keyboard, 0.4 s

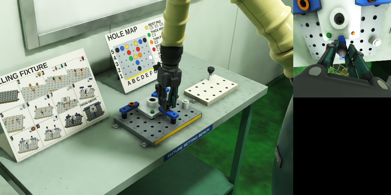R 106 806 1273, -1 100 0, 92 1 39, 30. Camera 913, 2 53 85, 100 -3 0

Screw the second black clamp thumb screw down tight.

> a1 e47 x30
